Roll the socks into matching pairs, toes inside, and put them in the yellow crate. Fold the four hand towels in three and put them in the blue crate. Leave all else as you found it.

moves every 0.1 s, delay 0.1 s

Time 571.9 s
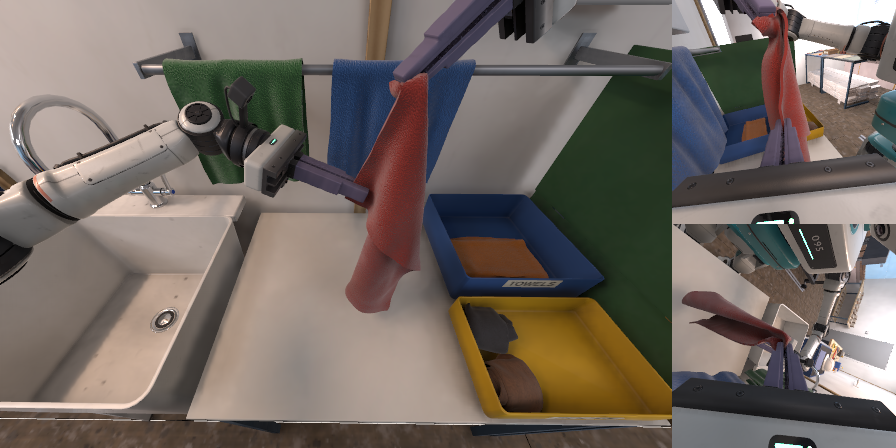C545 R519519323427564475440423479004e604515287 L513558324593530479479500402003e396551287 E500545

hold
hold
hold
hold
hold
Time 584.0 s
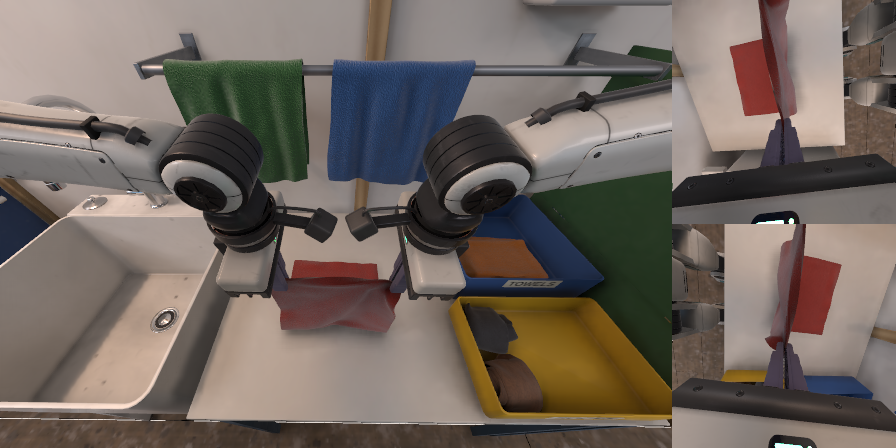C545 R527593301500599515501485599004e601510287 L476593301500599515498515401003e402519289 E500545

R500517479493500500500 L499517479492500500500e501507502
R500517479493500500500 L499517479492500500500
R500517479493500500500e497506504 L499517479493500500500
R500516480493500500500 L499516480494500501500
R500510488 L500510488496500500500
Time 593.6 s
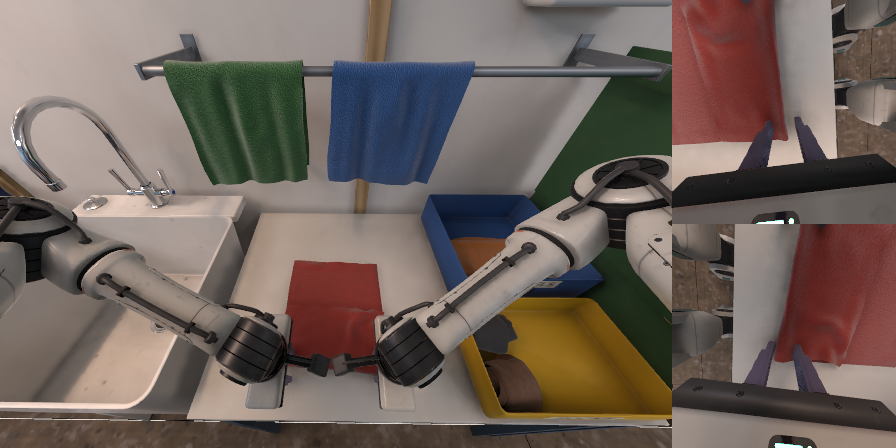C545 R524645283501599515501485599035e583542301 L474645283500599515499515401040e407552294 E500545

L500500502
R500500502500500500496 L500500502500500500496
hold
R500500502500500500496 L501500502500500500496
R500500502
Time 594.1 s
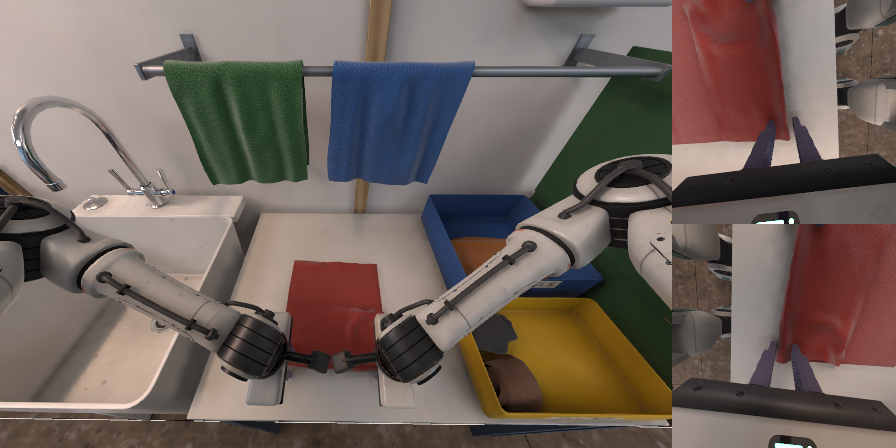C545 R524645284501599515501485599024e584542301 L474645284500599515499515401028e407551294 E500545

R500501502500500500496 L500501501500500500496
R500501502 L500501502e500498501
R500500502500500500496e499497501 L500500502500500500496e501495502
R500500502e498496501 L500500502e500497501
R500501501500500500496 L500500501500500500496
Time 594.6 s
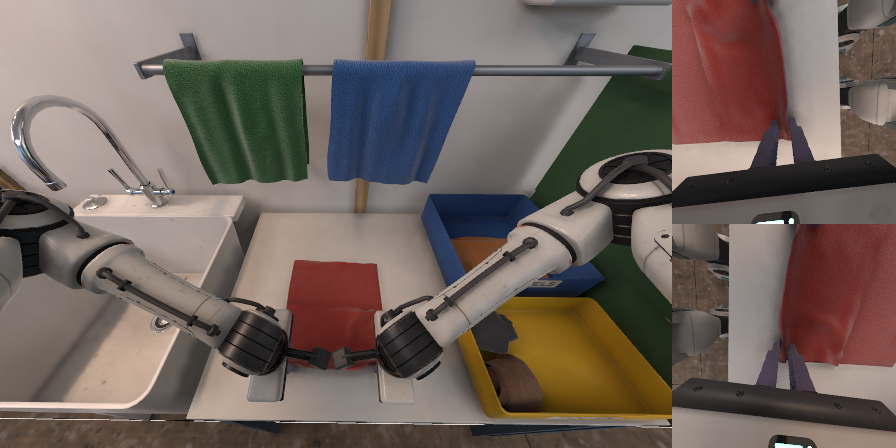C545 R524644285501599515501485599016e584541301 L474644285500599516499516401020e407550294 E500545

R500501502 L500501501
R500500502500500500497 L500501502500500500496
R500500502
R501501502500500500497 L500500503500500500497
R501501503
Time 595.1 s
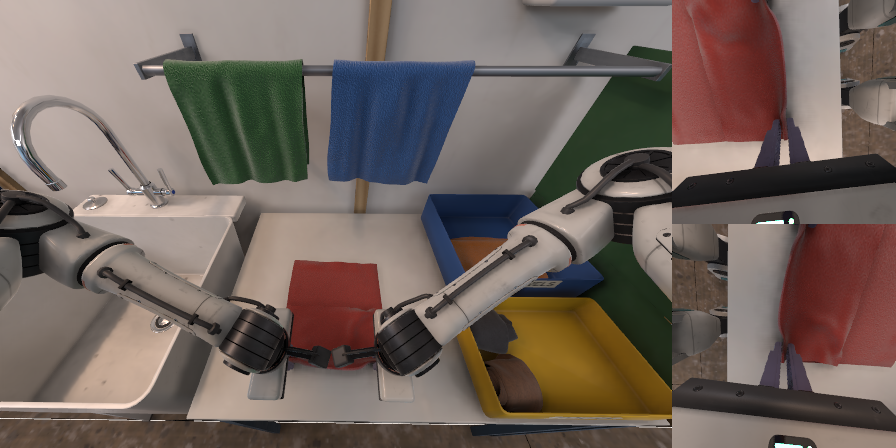C545 R524644285501599515501485599011e584540301 L474645285500599515499515401013e407550294 E500545

R501502503500500500497 L500501502500500500497
L500501502
R501503501 L500500503500500500497
hold
L500501502
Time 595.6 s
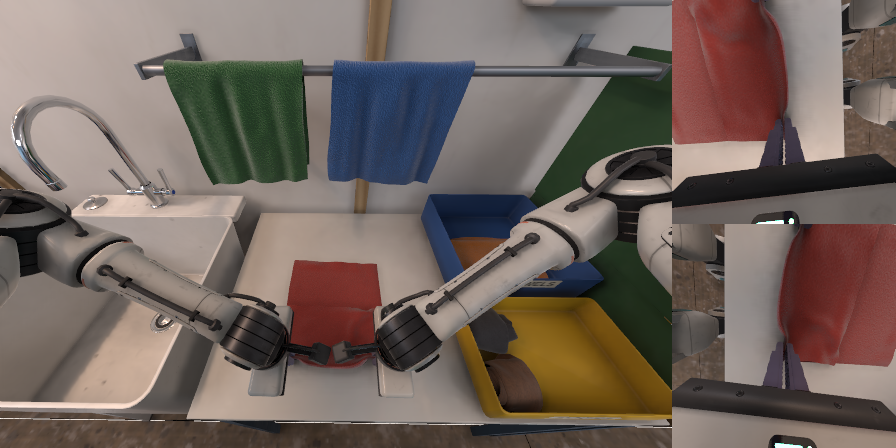C545 R524644287500599516501484599005e584540301 L474644287500599515499515401005e407549294 E500545

R502504500500500499505
hold
L500501501500500500505
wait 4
L500501500
hold
hold
R501497501500500500504 L500494502
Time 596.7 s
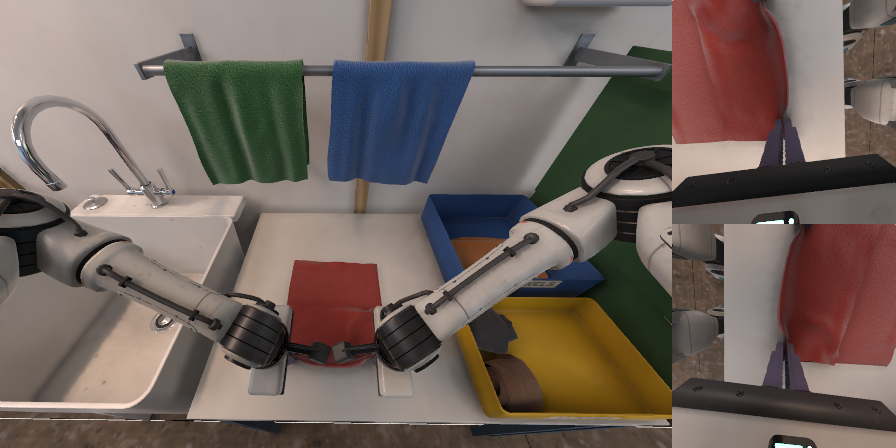C545 R524644287501599516501484599005e584539301 L474644287500599516499516401005e407549294 E500545

R501490503 L500487504
R501486504 L501485504
R500484504 L501484504500500500504
R500484503 L500484504
R500484505 L500484505
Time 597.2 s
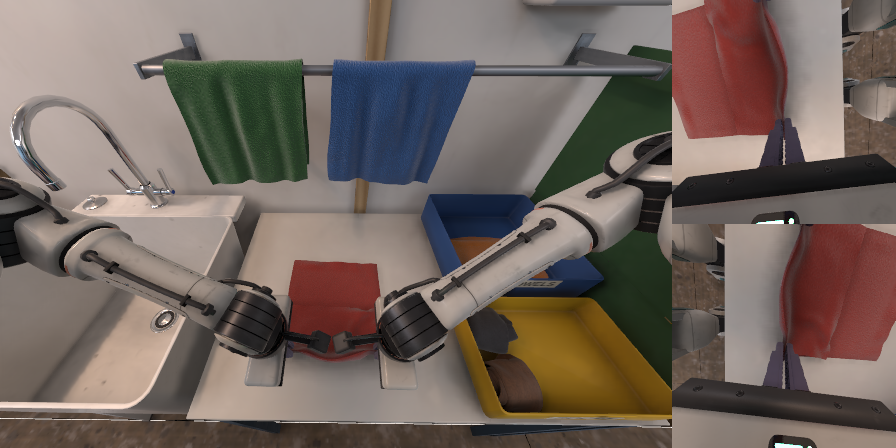C545 R524637288500599516501484599005e586535300 L474637289500599515499515401005e406545294 E500545

R500482509 L500482508
R500479512499500500500 L501480513
R500479514 L500479515499500500500
R500479514499500500500 L500479515
R500479514e505482494 L500479515
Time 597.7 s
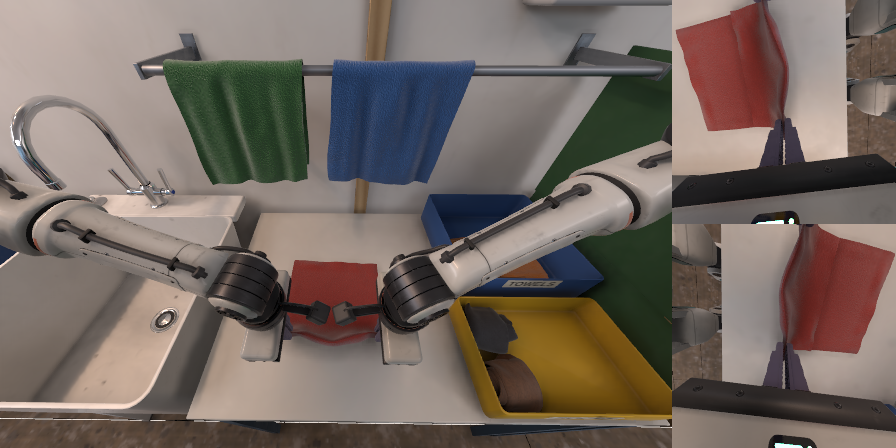C545 R524626294500599515501485599005e590527298 L474626295500599514499514401005e403538293 E500545

R500479515 L500479516e499482498
R500482518499500500500 L501481519499500500500e499485498
R501485521 L501485522498500500500
R501486523498500500500 L500486524
R500485523 L500485524499500500500
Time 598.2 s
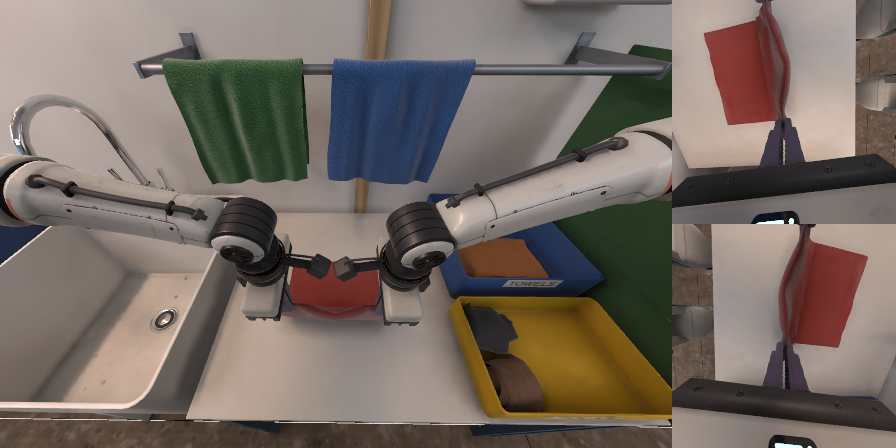C545 R524615304500599513501487599005e593519294 L474615305500599512499512401005e402530291 E500545

R500485522499500500500 L501485524499500500500
R501486521499500500500 L501487522499500500500
R500492513 L500492513
R500498504
L500500500
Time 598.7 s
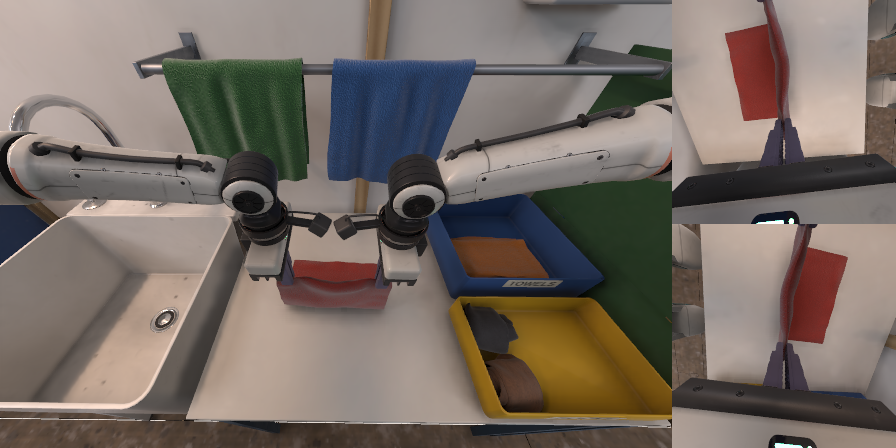C545 R524609314500599510501490599005e594518293 L475609315500599510499510401005e402528291 E500545

hold
hold
L500500500
hold
hold
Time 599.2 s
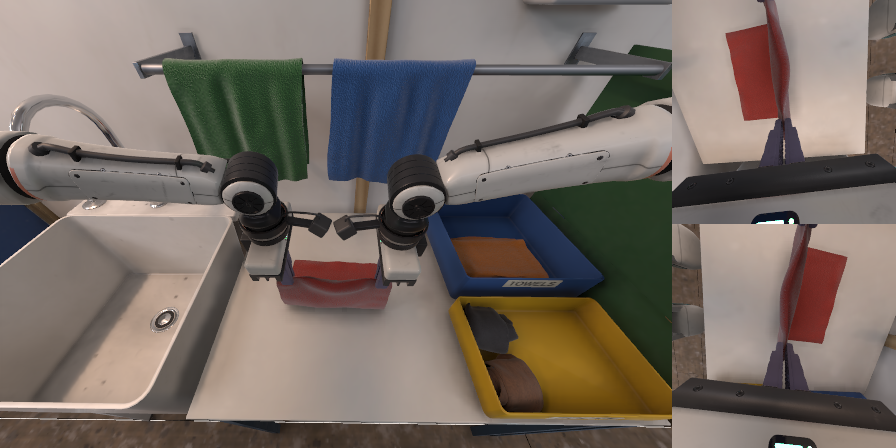C545 R524609314500599511501489599005e594517293 L475609315500599511499511401005e403527291 E500545

hold
hold
hold
hold
hold
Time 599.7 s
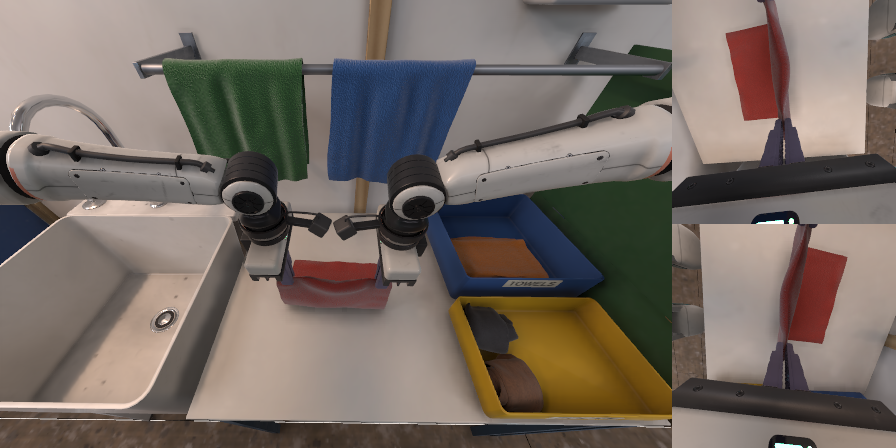C545 R524609314500599511501489599005e594518293 L475609315500599511499511401005e403528291 E500545

hold
hold
hold
hold
hold
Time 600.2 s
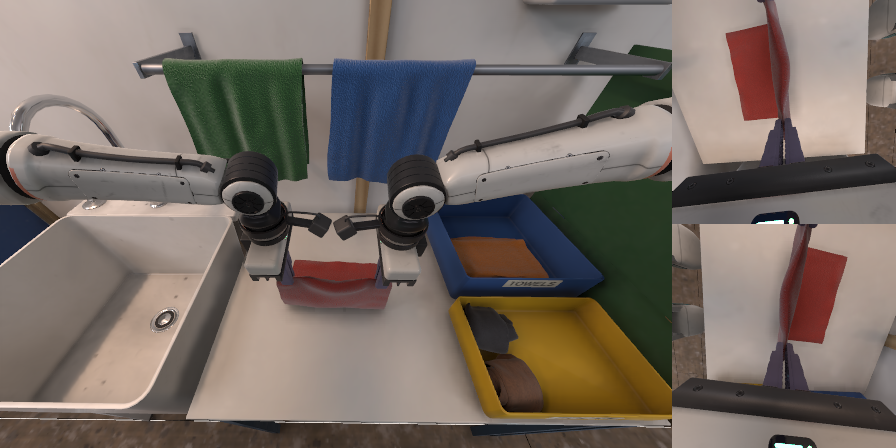C545 R524609314500599511501489599005e594518293 L475609315500599511499511401005e403528291 E500545

hold
hold
hold
hold
hold
R500506509499500500500 L500506510499500500500
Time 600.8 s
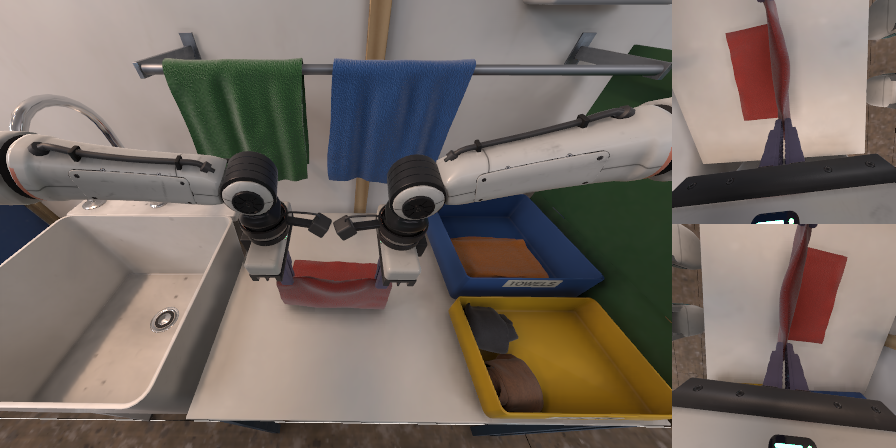C545 R524609314500599511501489599005e594518293 L475609315500599511499511401005e403528291 E500545

R501512519498500500500 L500512520498500500500
R501515523497500500500 L501515524497500500500
R501515522498500500500e492509506 L501515523498500500500e511506506
R500514521498500500500e491508506 L500514522499500500500
R500514521 L500514522499500500500
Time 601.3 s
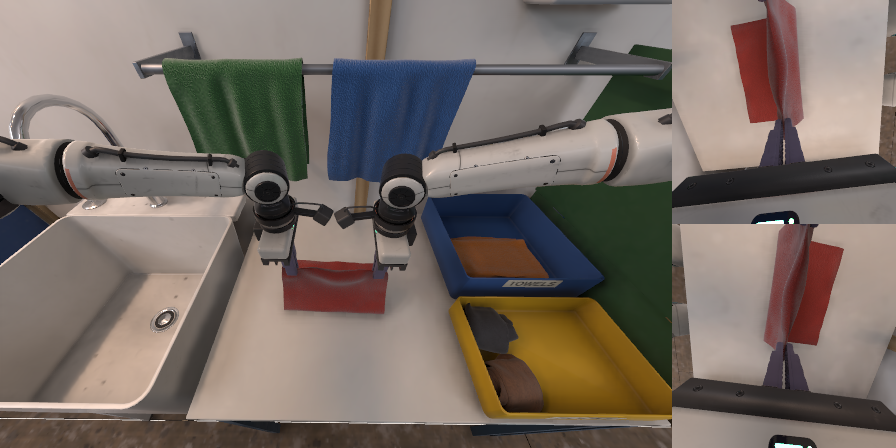C545 R525616324501600506501494600005e591522296 L475616326500600506499506400005e406531294 E500545

R500516519499500500500 L500516520498500500500
R500517516499500500500 L500517518
R500517515499500500500 L501517516499500500500
R501517514499500500500 L501517516
R501518515498500500500 L501518516499500500500
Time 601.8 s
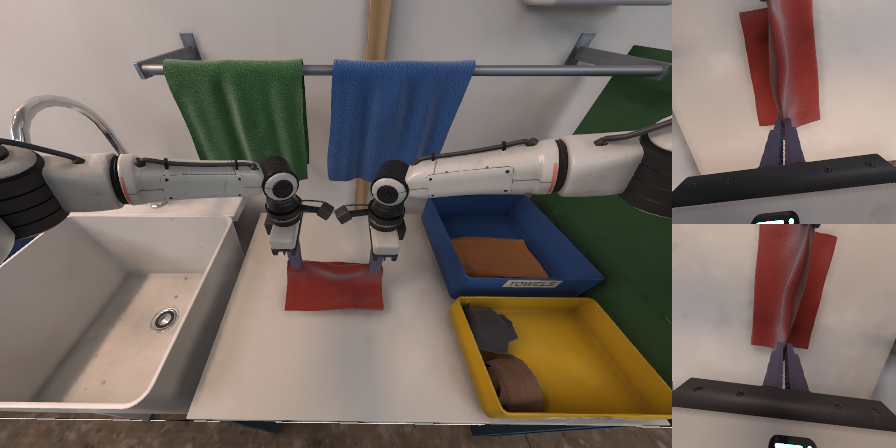C545 R525625334501600503501497600005e587529299 L475625336500600503499503400005e412537297 E500545

R500517515 L500518516
R500516512 L500516513499500500500
R500515509500500500500 L500514509
R500515508 L500514508
R500514508499500500500e491508502 L500515508500500500500
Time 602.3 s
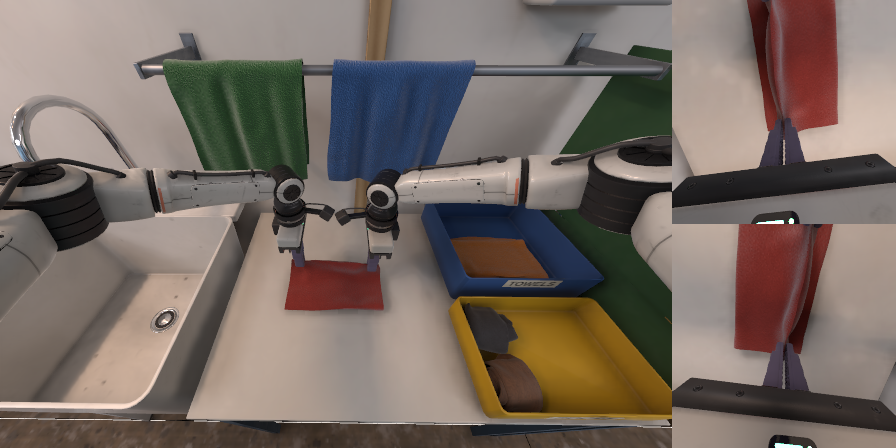C545 R525635340501600501501499600005e582537301 L475634344500600501499501400005e418544299 E500545

R500515508 L500515508499500500500
R500514507 L500514508
R501508504 L500508505
L500502502
hold
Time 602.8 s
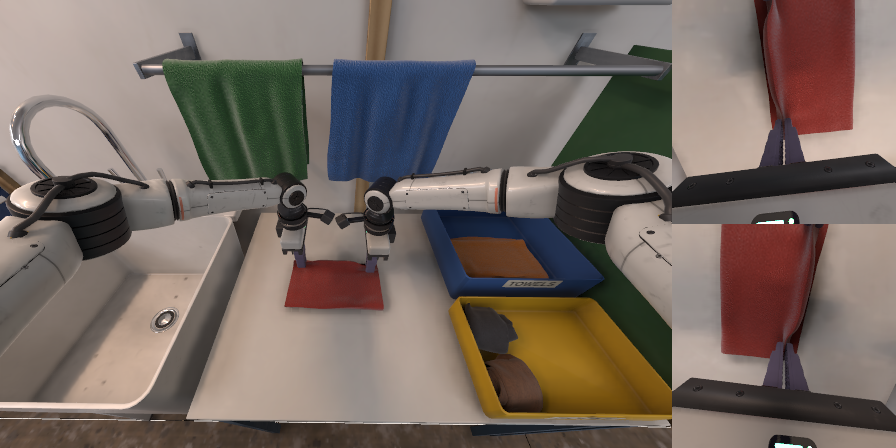C545 R525641344501600500501500600005e578542302 L475641347500600500499500400005e422549299 E500545

R500500500499500500500
hold
hold
R500500503501500500523 L500500502500500500524
R500500505 L500500504
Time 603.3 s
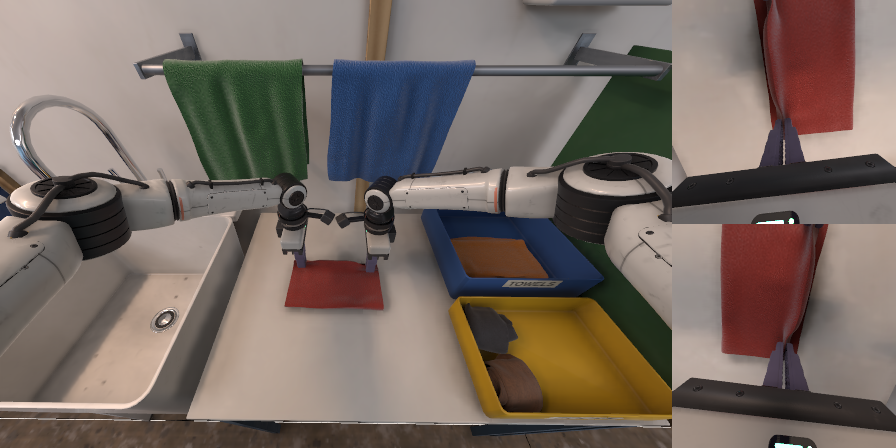C545 R525641344501600500501500600005e578542302 L475641347500600500499500400005e422549300 E500545

R500500506501500500500 L500500505501500500500
R500500506502500500500 L500499506502500500500
R500500505 L501499506
R500499505501500500500 L501499506502500500500
R500499504501500500500 L500500504
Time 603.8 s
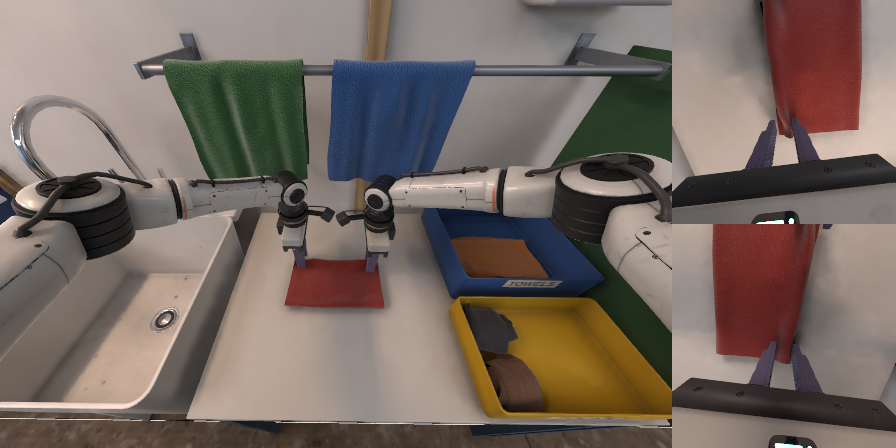C545 R525641347501600503501497600028e578542302 L475641350500600503499503400029e423549300 E500545

R500499503502500500500 L499499503
R500499502 L500499502501500500500
R500498502501500500500 L501498502e500495500
R500492501501500500500 L500492500502500500500
R500486498501500500500 L500486499
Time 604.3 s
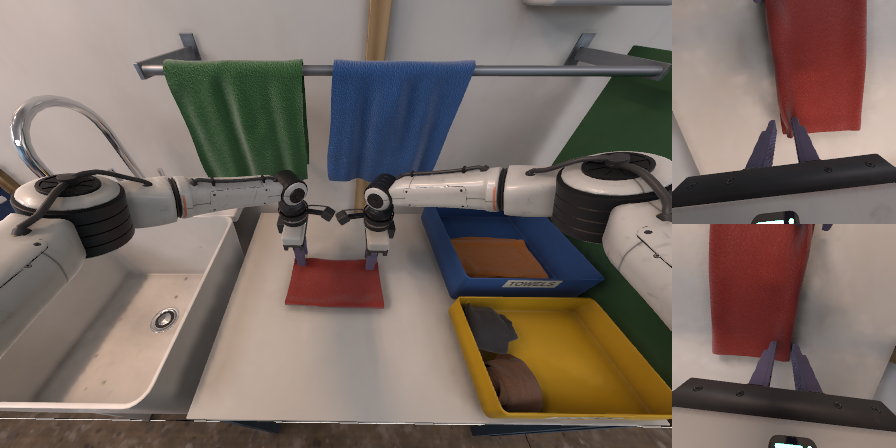C545 R525640348501600505501495600028e578542302 L475640352500600505499505400029e424548300 E500545

R500483497501500500500 L499483498
R500485498501500500500 L500484498501500500500
R500491500e502491499 L500490499
R500497499
hold
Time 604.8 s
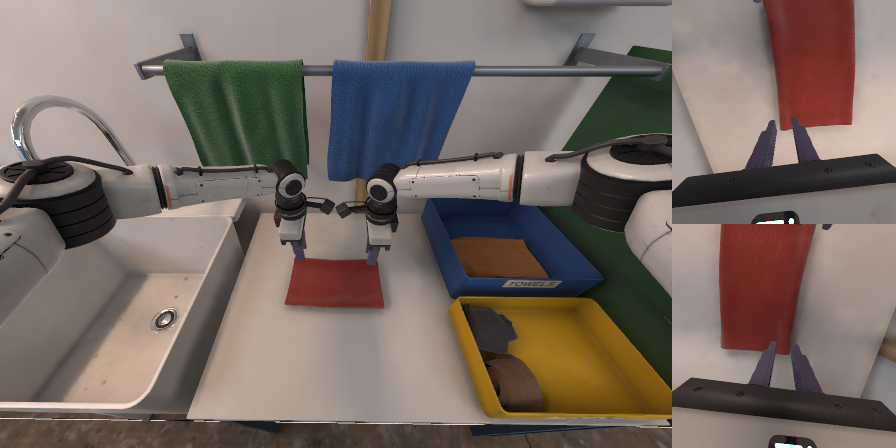C545 R525633348501600507501493600028e580537302 L475633351500600507499507400029e420544300 E500545

hold
R498498490501500497522 L499498489501500496522
R496495480503501494500 L498496478502500493500
R495494476503501493500 L497494475503501492500
R496494477503501493500 L498494475503501492500e469494487
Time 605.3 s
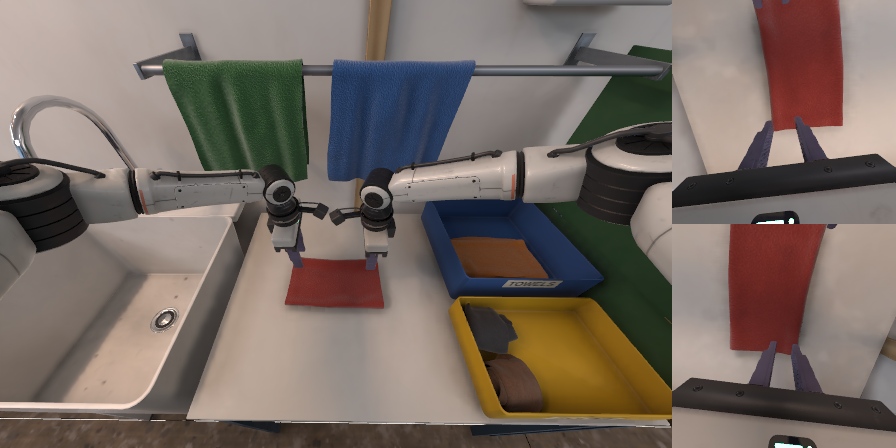C545 R524632343505599509501491600028e579534301 L474632346505599509499509400041e413543297 E500545

R497495477502500493500 L499494475502501491500
R496496477502500493500e488488501 L498496475502501491500
R496502476503501493500e484491502 L498502474502501492500
R497508476503501493500e481499503 L498509473502501492500
R498511477502501493500e481503503 L498512473502502492500
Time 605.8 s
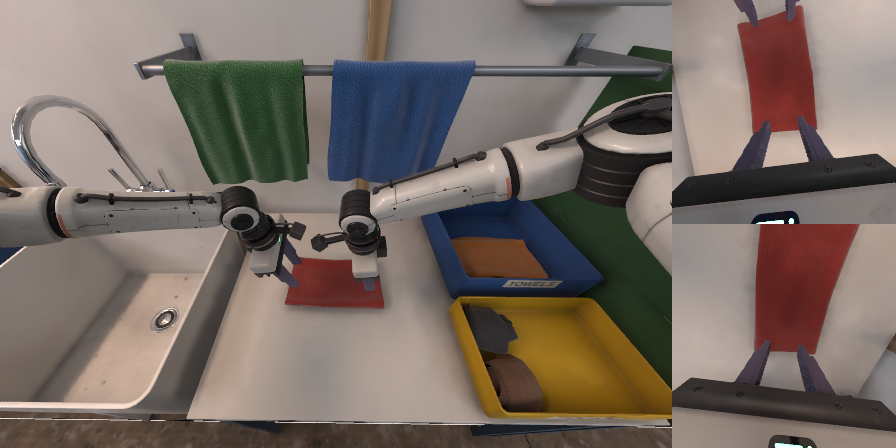C545 R522630329519597516501484599050e573528302 L474630331523596515499516401051e396542288 E500545

R497512476502502494500e478505503 L498511473502502492500
R497512475502502494500 L498512473502501491500
R497510478502501494500 L499511475502501492500
R498506487502500496500 L500506485501501495500
L500502495
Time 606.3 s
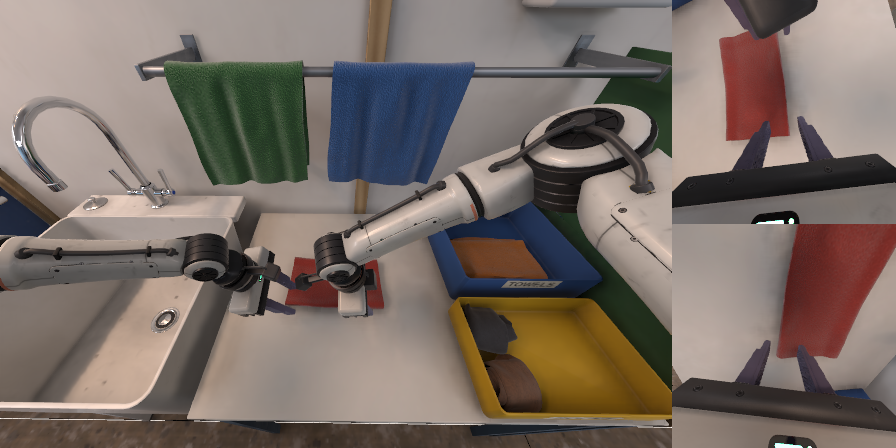C545 R520637316531593520501479598050e562531303 L473637316537591519499520402051e384548277 E500545

hold
R501500500499500500500
hold
R500501500 L500501501
R502505502 L502505503
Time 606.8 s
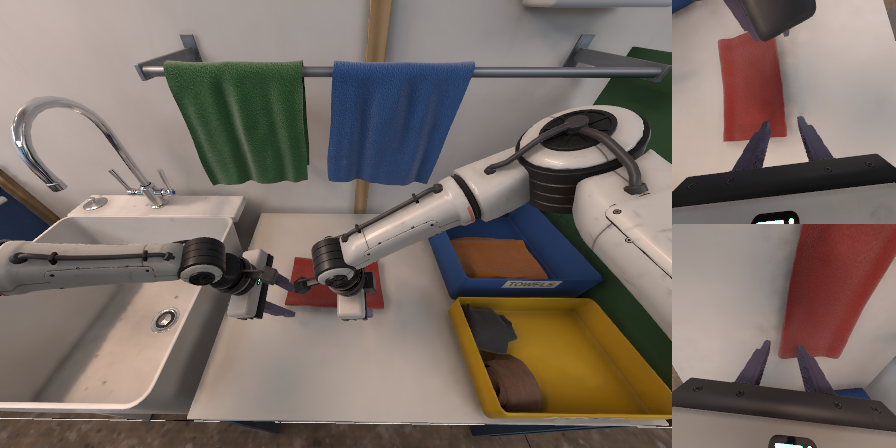C545 R520637316531593520501479598050e561531303 L473637316538591519499520402051e383548276 E500545

R503510504 L504510505
R504513505 L505512506
R504512505 L505511506
R503508503 L504508504
R502505502 L502505502
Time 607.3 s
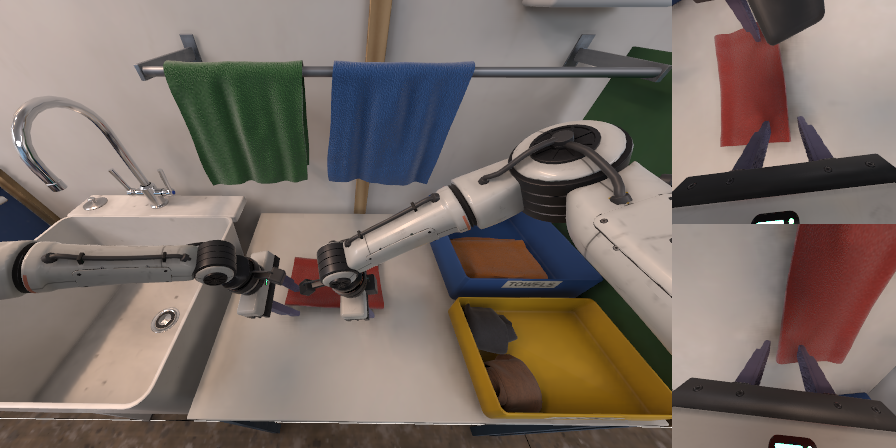C545 R522643318531593519501479598050e561535304 L475643319538591518499520402051e386551278 E500545

R501504501 L501504501
R501504501 L501504500
L501503500
hold
hold
R500501501500500500495 L501502501500500500495
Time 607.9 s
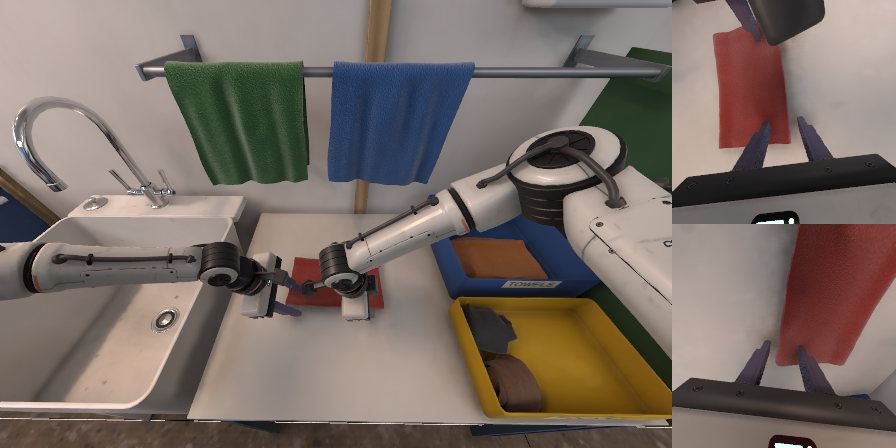C545 R523644319531593520501479598050e562536304 L476644319538591518499520402050e387552279 E500545

R500501502
L501501502
R500501503 L501501503501500500500
R501501503500500500495
R500500503 L500501502500500500495
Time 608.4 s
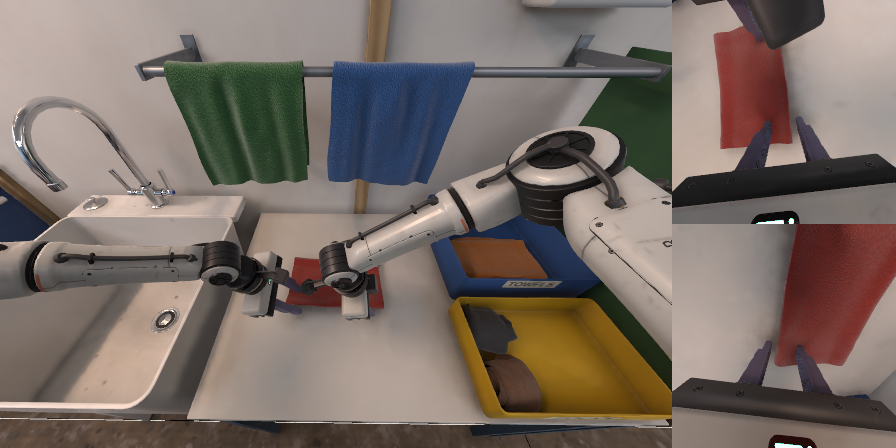C545 R523644319531593519500479598040e562536304 L476644320538591519499521402045e388552280 E500545

R500500502500500500495 L500500502
R500500502 L500500502500500500495
R500500502500500500495 L500500502
L500500502500500500495
R500500501500500500495 L500500502
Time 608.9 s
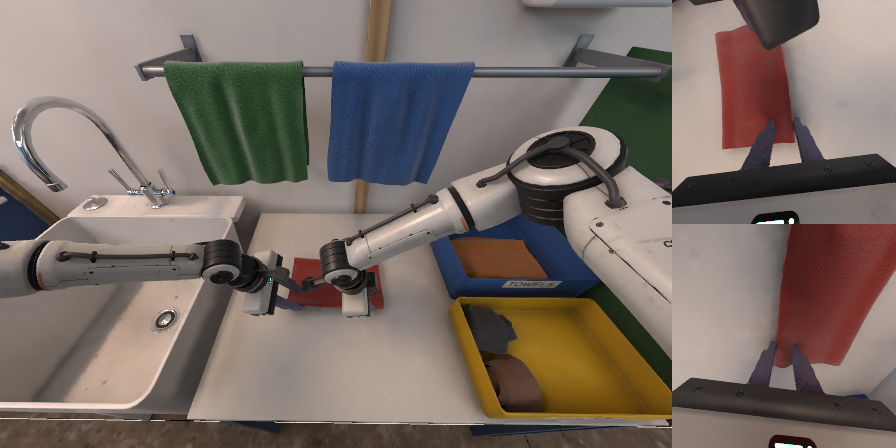C545 R523644320531593519500479598030e562537304 L476644321538591519499521402030e388552280 E500545

R500500502 L500500502500500500495
R500500502500500500495 L500500502
R500500502 L500500502500500500495
R500500502500500500495 L501500503
R500500502 L501500503500500500495
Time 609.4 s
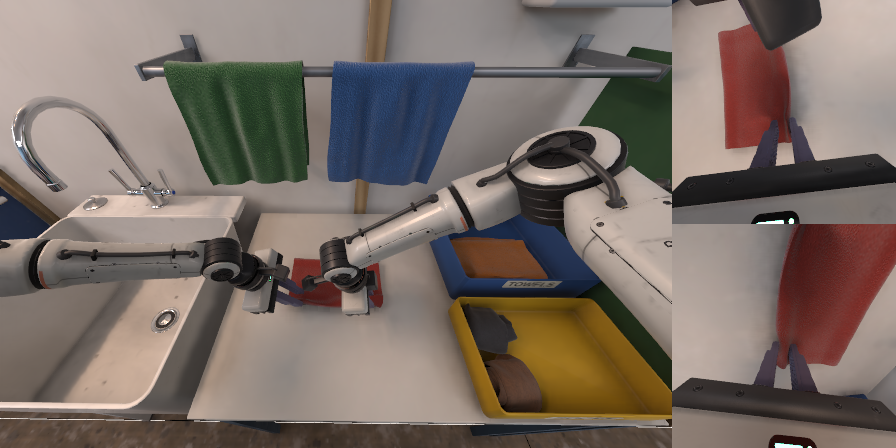C545 R523644321531593520500479598016e562536304 L476644322538591519499521402021e388552280 E500545

R500500502500501500495 L500500502
R500500502 L500500502500500500495
R500501502500500500496
R500501502 L500501502500500500497
R500500502 L500500503
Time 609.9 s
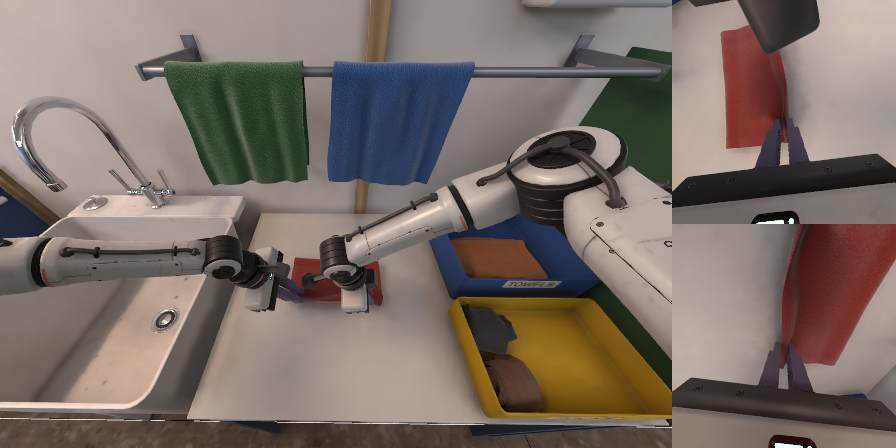C545 R523644322532593519501479598012e562537304 L476643323538591519499521402012e388552281 E500545

R500500503 L500500503500500500497
R500501503500500500497
R500501502500500500497 L500502502
R500500502500500500497
R500500502500500500497 L500502502
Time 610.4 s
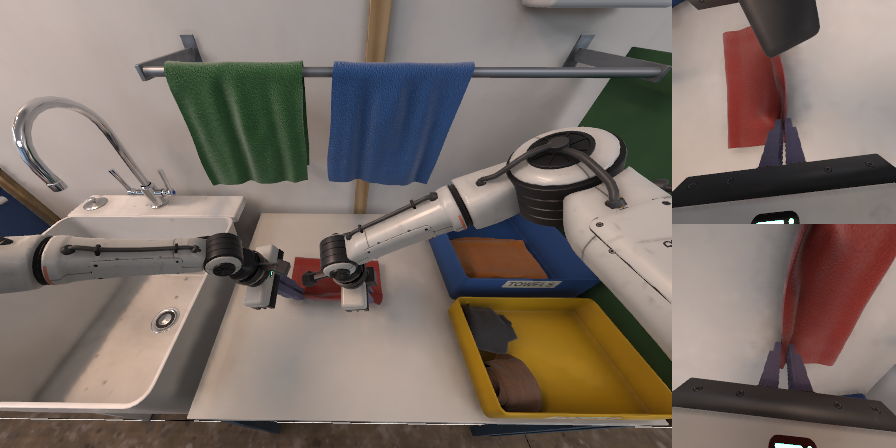C545 R523643323532593519501479598012e562537304 L476643324538591519499521402006e389552281 E500545

R500501502500500500497 L499502502
R500501501500500500497
R500501500500500500497
R500500501500500500497 L500502501500500501505
hold
R500501501500500500497
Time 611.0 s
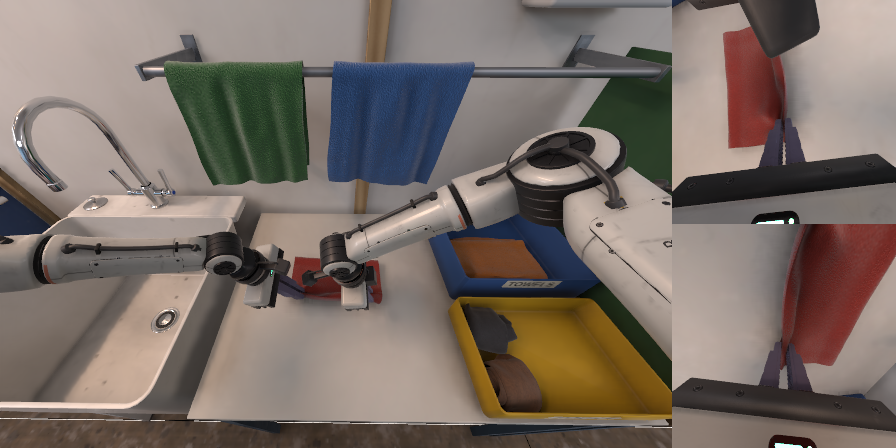C545 R523643324532593519501479598011e562537304 L476643324538591519499521402005e389551281 E500545

R500501500e496498500
hold
hold
hold
hold
hold
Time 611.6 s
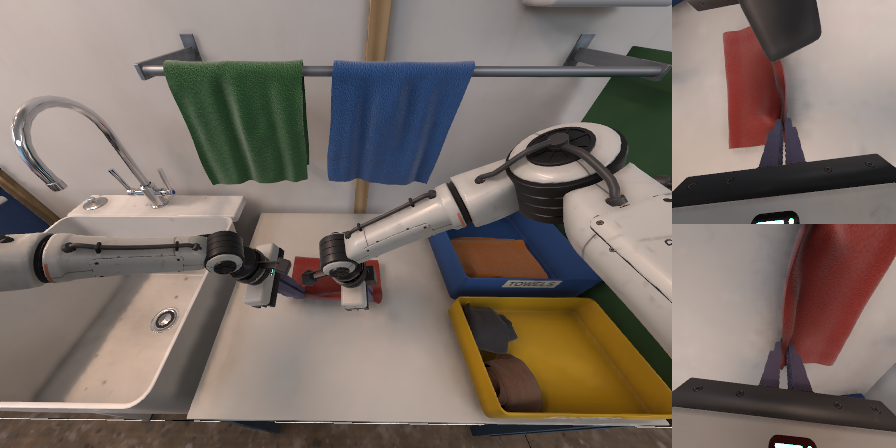C545 R523643324532593519501479598011e561536304 L476642324537591519498521402005e389551281 E500545

L499501499500500500540
L498499498500500500540
L498498497500500500540
L499496496500499500540
L499495496499500500535
L498495495498500500500
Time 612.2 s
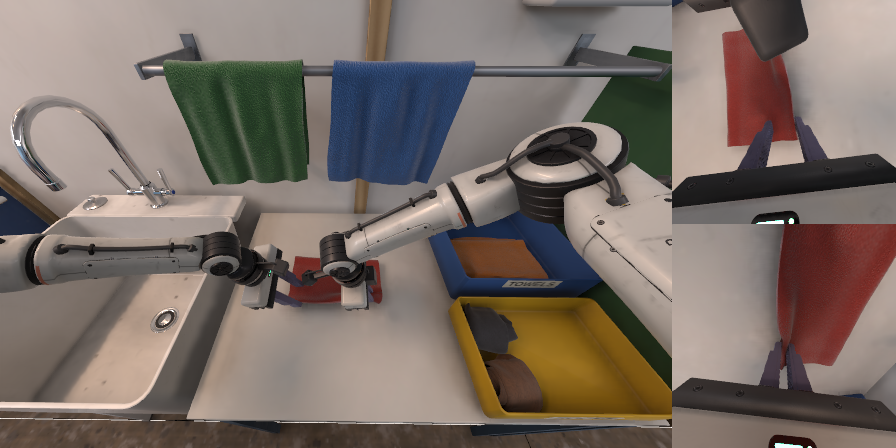C545 R523643323532593519501479598011e561535304 L476641323537591519499521402045e388551280 E500545

L498495495497500500500
L498495495
L499497497499500500500
hold
hold
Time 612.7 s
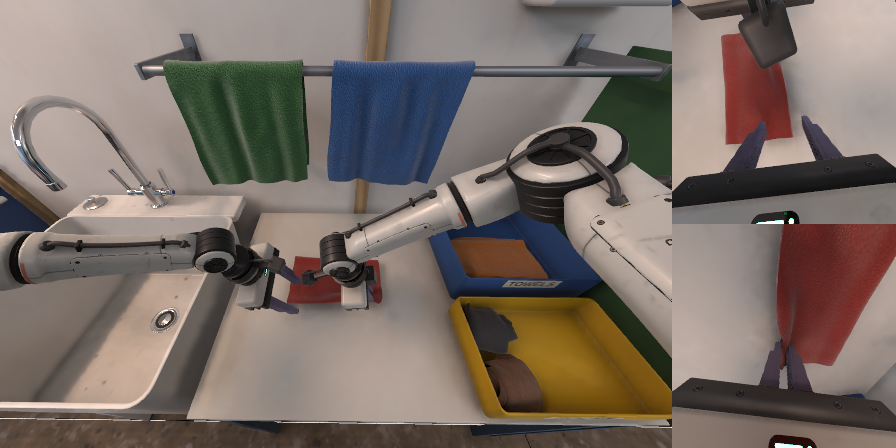C545 R523643323532593519501479598011e561536304 L475639320538591516499518402066e386549279 E500545

L501503501
L501507502
L502509503
L502508503
L502508502
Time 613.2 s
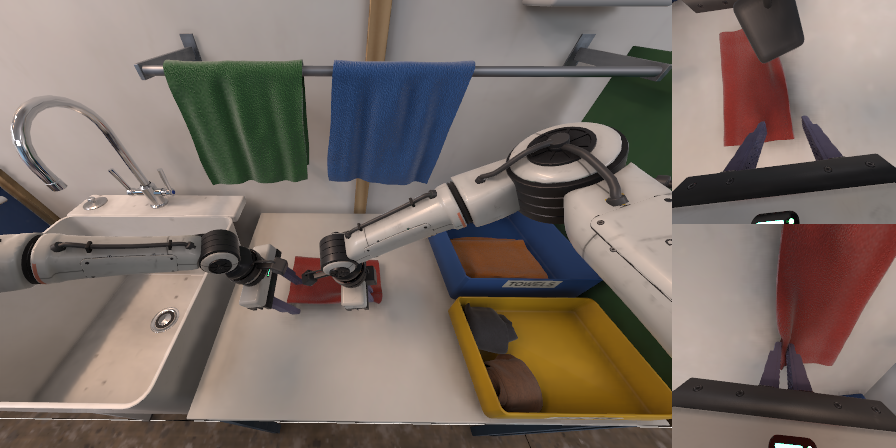C545 R523643323532593519501479598011e561536304 L475641321538591516499517402066e388550280 E500545

L501507502
L501504502
hold
hold
L500501500500500500495
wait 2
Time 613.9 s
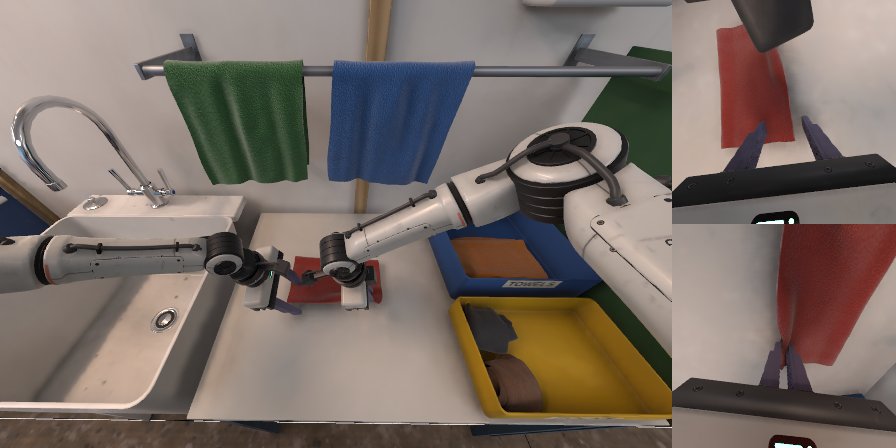C545 R523643324532593519501479598011e561536304 L476644322537591515499517401066e389552281 E500545

L501501500500500500495
hold
L500500500500500500495
hold
L500501500500500500495
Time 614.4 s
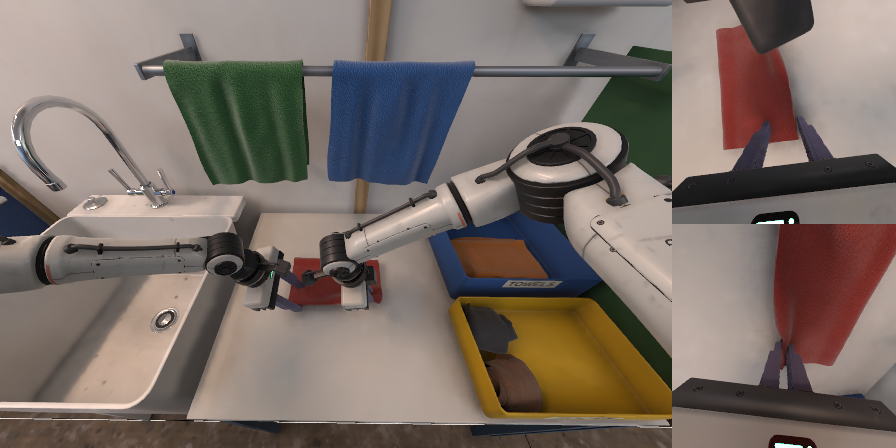C545 R523643323532593519501479598011e561536304 L476644322537591516499517402051e389552281 E500545

L500501500
L500501500500500500497
hold
hold
L500500500
L500500502e501497502
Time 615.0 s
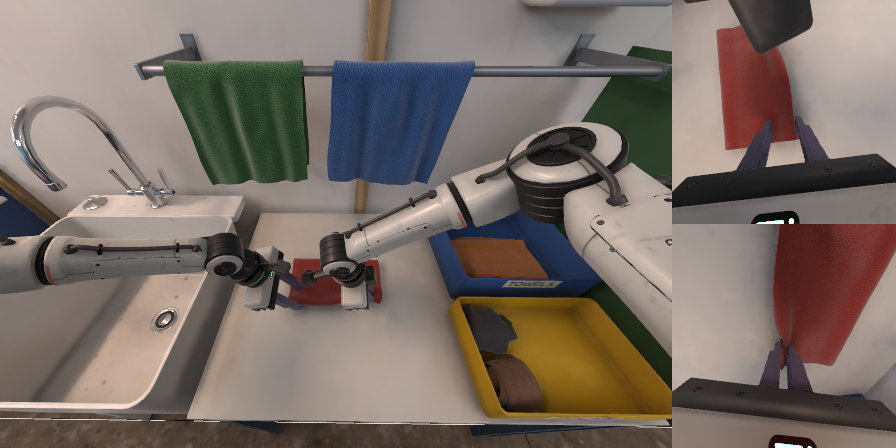C545 R523643323532593519501479598011e561536304 L476644322537591516499518402043e389552281 E500545

L500500503e502496503
L500500504
L500500503
L500500503
L500500504
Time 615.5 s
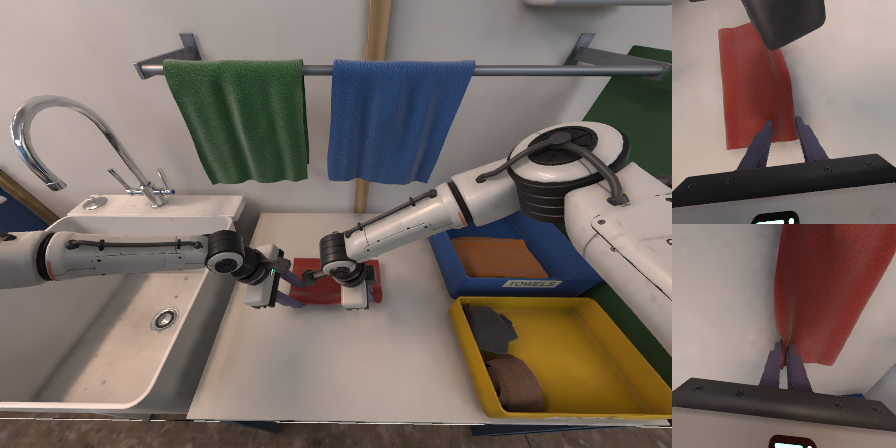C545 R523643323532593519501479598011e561535304 L476643323537591516499518402043e390551282 E500545

L500500504
L500499503
hold
hold
L500501500
